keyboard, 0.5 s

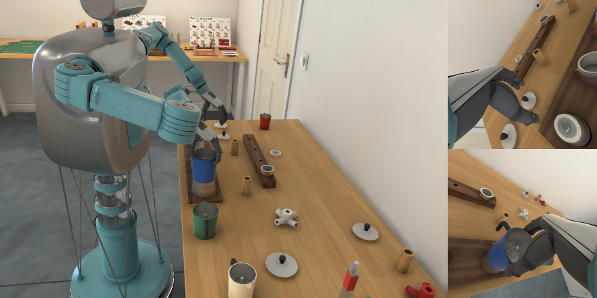R -35 577 1006, 0 100 -1, 89 0 -46, 84, tips 13 -4 124, 21 96 125, 3 95 125. L -16 634 1443, 0 100 0, -95 0 32, 74, tips 15 -2 124, 21 -91 126, 4 -91 125. Base. Camera 1532, 2 48 88, 100 -5 0

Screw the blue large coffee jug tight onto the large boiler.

R> d1 r24 w1 i1 q13 z12 thumb 1 -8 -1 index 0 7 0 middle 0 9 0
